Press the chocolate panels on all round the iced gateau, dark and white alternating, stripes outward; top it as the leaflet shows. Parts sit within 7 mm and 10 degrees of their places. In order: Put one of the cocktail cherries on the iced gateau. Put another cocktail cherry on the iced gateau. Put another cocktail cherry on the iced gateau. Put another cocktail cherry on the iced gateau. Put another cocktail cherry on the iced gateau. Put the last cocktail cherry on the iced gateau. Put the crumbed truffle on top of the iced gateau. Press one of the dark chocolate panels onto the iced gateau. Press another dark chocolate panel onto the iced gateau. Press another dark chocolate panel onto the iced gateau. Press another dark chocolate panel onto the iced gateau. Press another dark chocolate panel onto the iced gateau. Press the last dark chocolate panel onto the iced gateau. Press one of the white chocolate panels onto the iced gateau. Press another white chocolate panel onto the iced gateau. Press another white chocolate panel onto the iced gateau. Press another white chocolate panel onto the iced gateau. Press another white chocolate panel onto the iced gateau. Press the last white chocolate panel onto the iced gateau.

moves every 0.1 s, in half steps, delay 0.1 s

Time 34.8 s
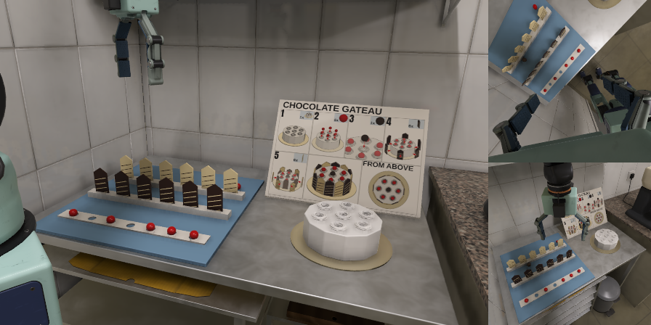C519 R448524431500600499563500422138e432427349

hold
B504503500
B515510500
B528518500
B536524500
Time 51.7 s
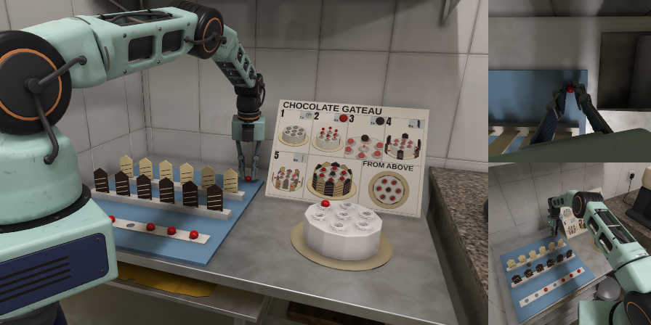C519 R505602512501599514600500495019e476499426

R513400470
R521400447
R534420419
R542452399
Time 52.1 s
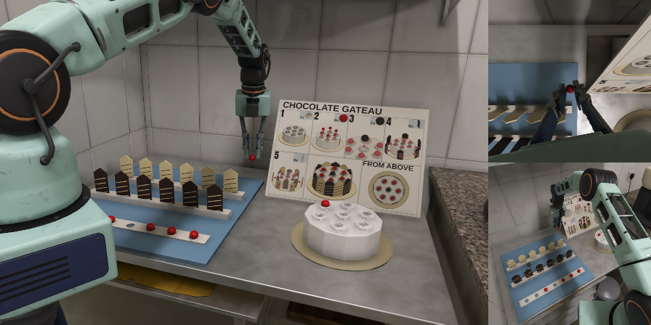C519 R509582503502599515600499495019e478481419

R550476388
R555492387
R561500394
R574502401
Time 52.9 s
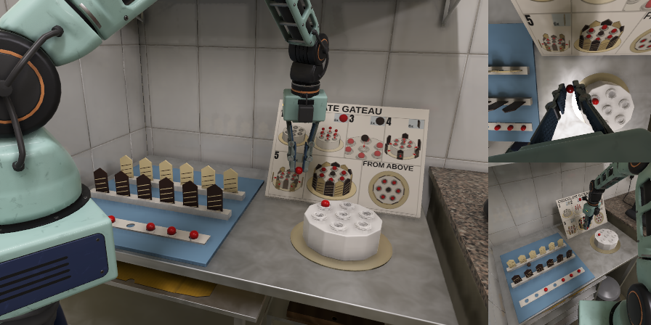C519 R538577459501599515600500495019e492460391

R606504435
R594510444
R575518457
R542516474
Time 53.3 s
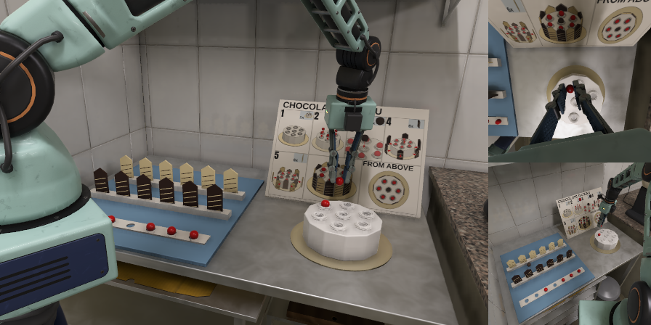C519 R560579446500599515600500495019e502467383

R519508490
hold
hold
hold
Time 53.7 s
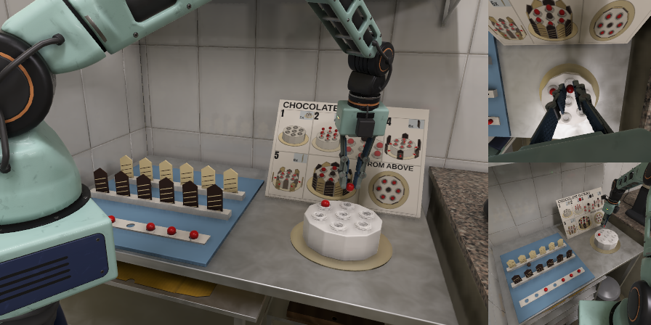C519 R564580444500599514600500495019e505470382

R500520500
R500540502
R500546502
R500538500
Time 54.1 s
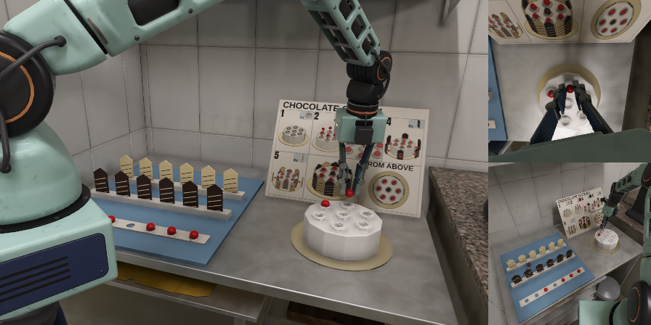C519 R563586444501599514600500495019e506472383

R500526500
R498518500
R500510500
hold
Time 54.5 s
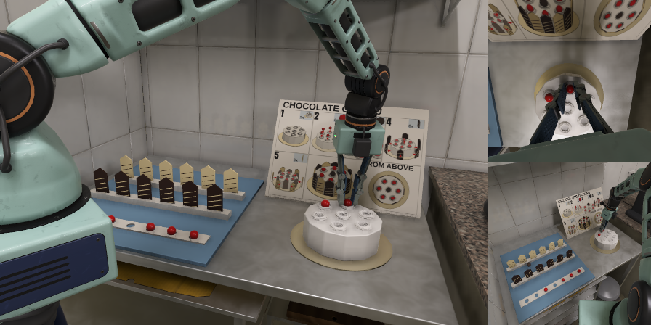C519 R563591444501599514600500495019e507476384

hold
hold
R500502500500500500515
hold
hold
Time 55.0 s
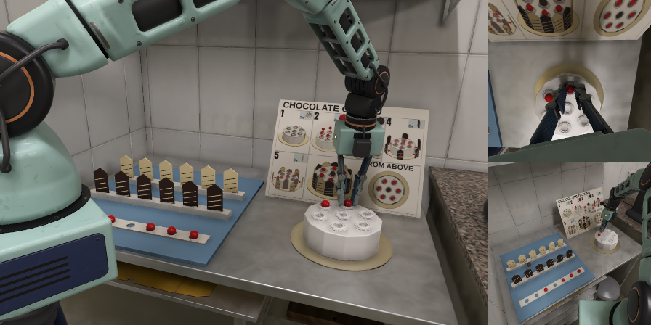C519 R563591444501599514600500495022e507476384

hold
hold
hold
hold
R498468502
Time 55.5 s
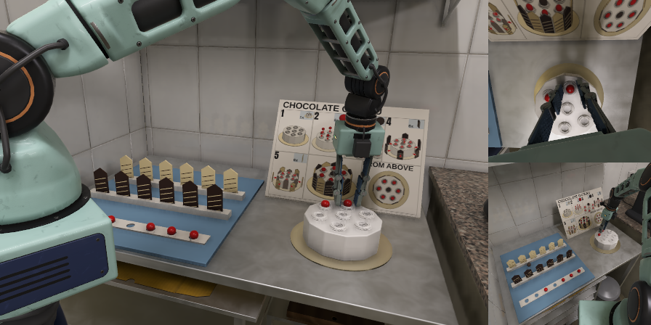C519 R563591444501599514600500495034e507476384

R488442499
R444446496498500500500
R397476492496500501500
R377496492494500501500e449432497
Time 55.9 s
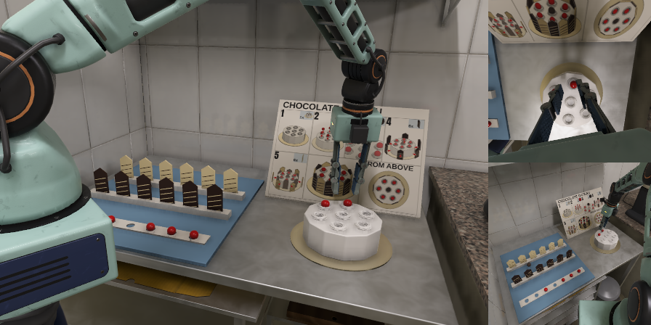C519 R558583444501599514600500495034e503468383

R375504490e449442501
R373510491496498501500e445450509
R375512492495500503500
R371512491493500503500
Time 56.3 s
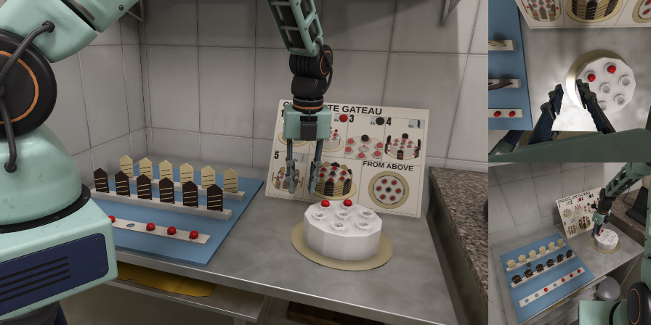C519 R532583442502599511600499496034e491454383

R375510490
R375512492496500501500
R373512491495500503500
R377512492493500503500
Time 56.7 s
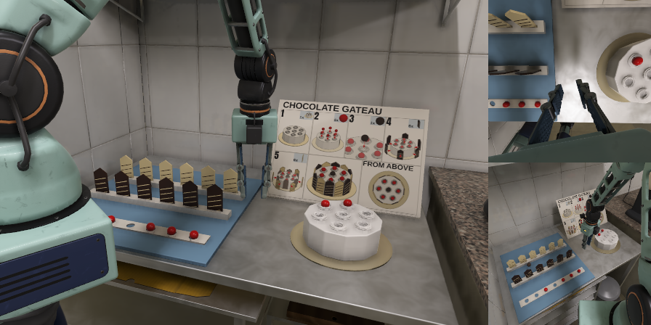C519 R503586440501600507600499495034e478446387

R377512490
R375512492496500501500
R373512491496500501500
R373516491496498501500
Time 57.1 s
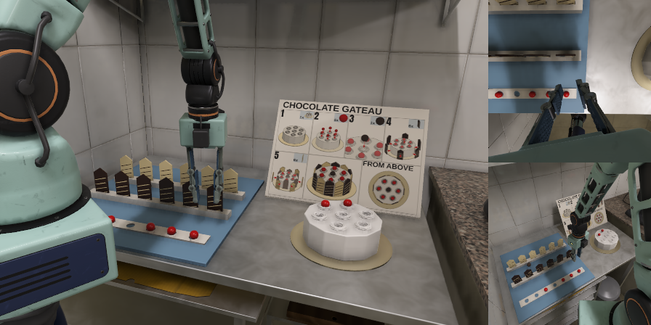C519 R476588438501600504600499495034e464442393

R381518491495500503500
R403520494495500503500
R431522496
R464516496
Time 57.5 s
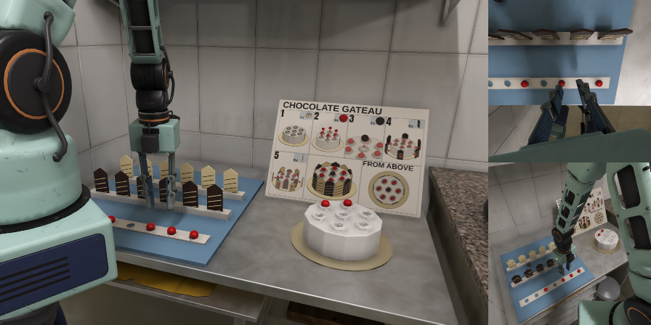C519 R451592436500600501600500495034e450442399

hold
hold
hold
R502520502
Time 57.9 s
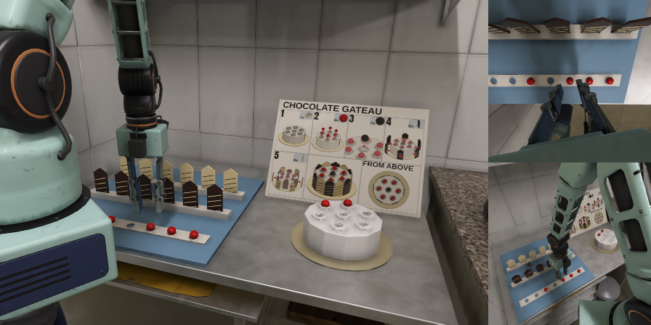C519 R447594436500600500600500496034e447443401

R502540500
R502546500
R502538500
R500530500
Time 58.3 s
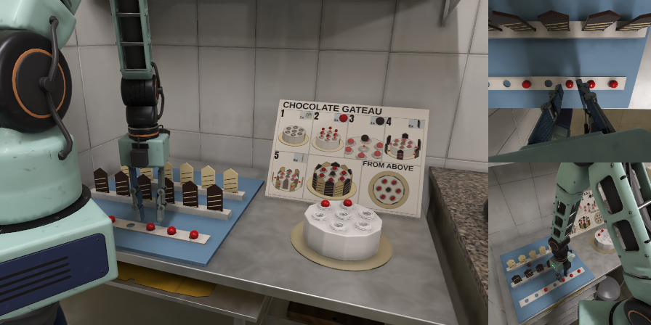C519 R447601436500600500600500496034e448448407

R500520500
R500510500
hold
hold
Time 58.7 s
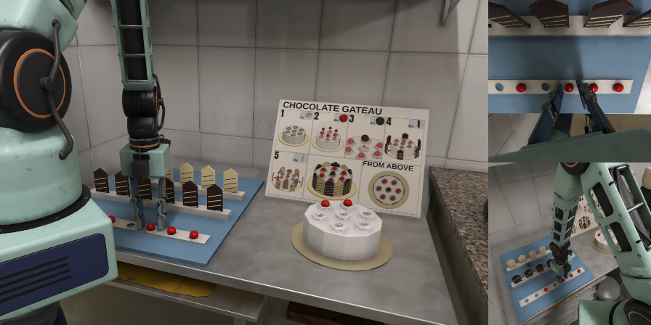C519 R447605436500600500600500496034e448451410

hold
R500500500500500500484
hold
hold
hold
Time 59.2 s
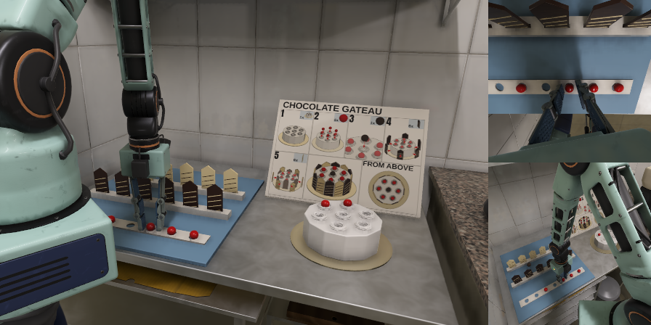C519 R447605436500600500600500496025e448451410

hold
R500500500500500500497
R508484500
R521456498500500500496
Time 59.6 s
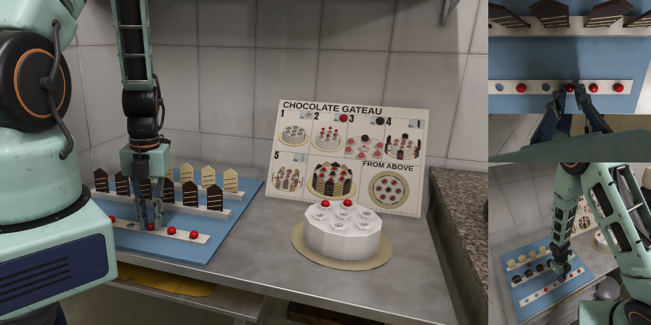C519 R447605436500600500600500496019e448451410

R551442499500500500509
R591450497
R621460499
R629470497
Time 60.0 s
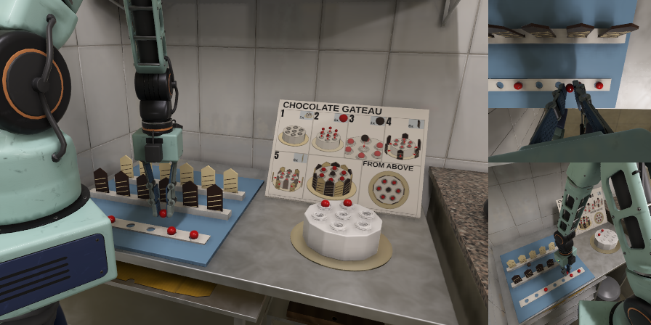C519 R458595436500600500600500496019e455445401

R628478494
R632482495
R631482497
R629482497
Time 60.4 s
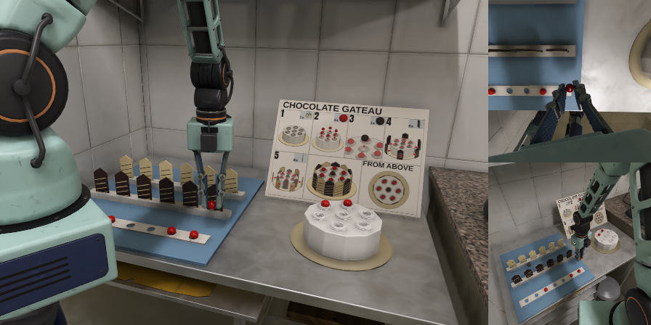C519 R487590435499600500600501496019e472445391

R629482497
R629482497
R629482497
R628482496499500496500
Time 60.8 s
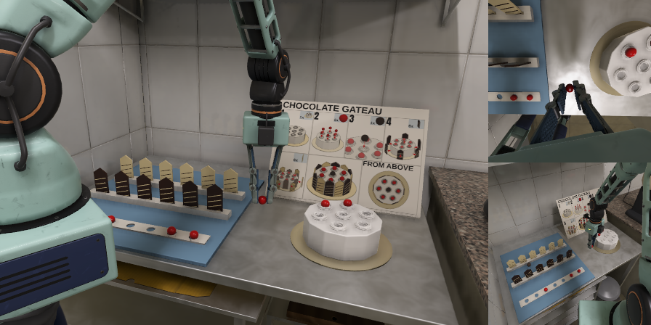C519 R515585434499600500600501496019e484450385

R631480497
R631482497500500498500
R632484495
R629486497
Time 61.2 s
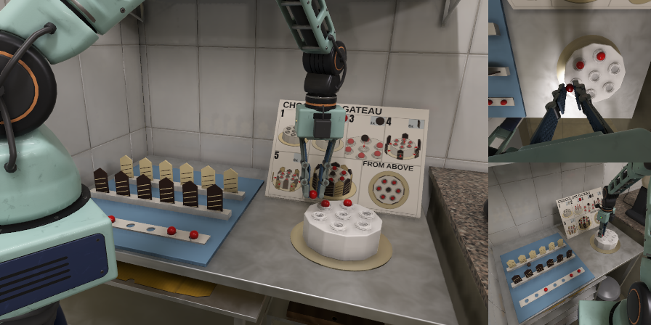C519 R544581433499600500600501496019e496459383

R615492498
R590504501
R557506500
R524504501
